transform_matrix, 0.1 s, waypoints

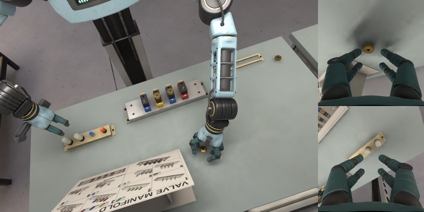R 413 -300 170, 0 0 -100, -61 -79 0, 33, tips 18 -24 131, 19 25 131, -19 25 131, -19 -24 131. L 641 177 34, 30 -32 -90, 72 69 0, 41, tips 19 29 131, 19 -29 131, -19 -29 131, -19 29 131. Base. Camera 765 67 763, -45 1 -89, 29 95 -14
right matrix: 0.791 -0.611 -0.002 0.413 -0.611 -0.791 0.000 -0.300 -0.001 0.001 -1.000 0.170; gripper: 0.033; thumb: 0.018 -0.024 0.131; index: 0.019 0.025 0.131; middle: -0.019 0.025 0.131; ring: -0.019 -0.024 0.131
left matrix: -0.620 0.724 0.302 0.641 0.650 0.690 -0.319 0.177 -0.439 -0.001 -0.898 0.034; gripper: 0.041; thumb: 0.019 0.029 0.131; index: 0.019 -0.029 0.131; middle: -0.019 -0.029 0.131; ring: -0.019 0.029 0.131
base: 0.000 0.000 0.000

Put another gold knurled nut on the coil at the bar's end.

right matrix: 0.800 -0.600 0.003 0.413 -0.600 -0.800 0.002 -0.300 0.001 -0.004 -1.000 0.170; index: 0.019 0.024 0.131
left matrix: -0.616 0.727 0.302 0.642 0.657 0.686 -0.312 0.177 -0.434 0.007 -0.901 0.034; gripper: 0.042
base: -0.001 -0.001 0.000
